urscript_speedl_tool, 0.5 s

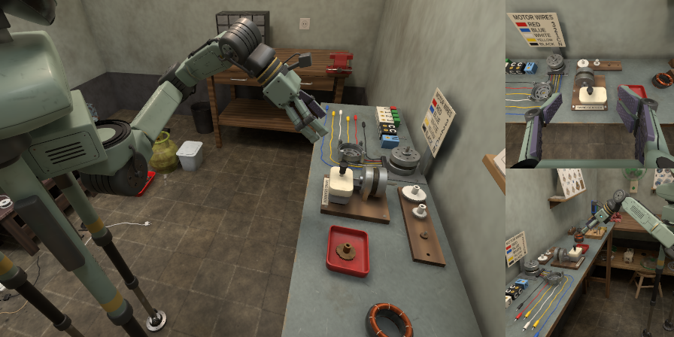R 142 299 547, 71 68 -18, -26 1 -97, 90. Base. Camera 524, -2 62 79, 100 4 0

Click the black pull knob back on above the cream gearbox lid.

halt
